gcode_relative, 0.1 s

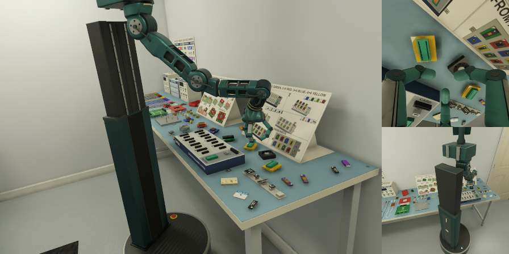R 533 113 62, 9 -6 -99, 85 -51 11, 39, tips 0 -30 138, 24 14 135, -24 14 135. Base. Camera 858 -895 509, -52 79 -32, 85 51 -11

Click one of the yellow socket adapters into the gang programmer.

G91 G1 X-2.4 Y3.0 Z0.2 A0.3 B0.4 C-2.1 S45.7
